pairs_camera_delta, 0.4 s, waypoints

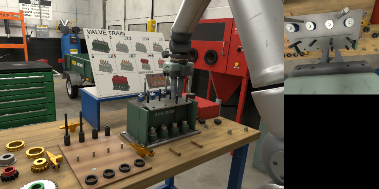R 130 1 793, -3 97 25, 83 -12 55, 20. Base. Camera 366, 4 -97 -26

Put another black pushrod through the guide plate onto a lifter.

position x=-93 y=-36 z=-62 rotation rx=+0.1 ry=+0.0 rz=+0.0 | base forward=+0 left=+0 turn_left=+0.0
